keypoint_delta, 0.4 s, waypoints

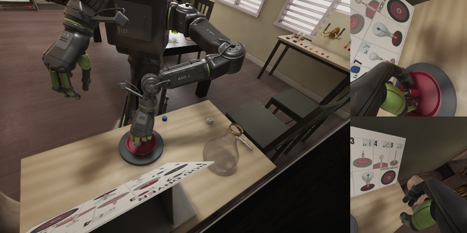R -212 288 345, -1 100 1, -42 0 -91, 19, tips 15 30 124, 24 64 125, 6 64 125, -10 40 66, -21 39 59. L -68 536 400, 5 98 21, 25 -22 94, 28, tips 15 -25 124, 24 -68 125, 7 -68 125, -10 -40 66, -22 -39 59. Base. Camera 1379, 10 71 70, 99 -13 0

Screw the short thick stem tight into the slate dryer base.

R499500500503500503499500495t499500500i500500500m500499500r500500500l501500500 L523500502422501482494499502t500500500i500500500m500499500r500500500l501500500 B500500500
